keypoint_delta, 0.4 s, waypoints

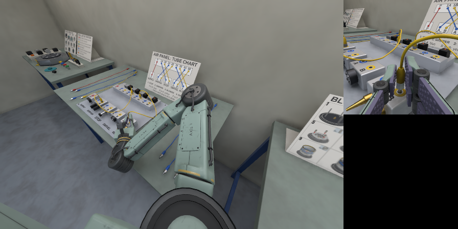R -233 447 429, -18 9 98, 98 -3 18, 12. Base. Camera 1354, 0 69 72, 100 0 0

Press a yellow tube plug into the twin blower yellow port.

R500512501512501502488501497 B500500500
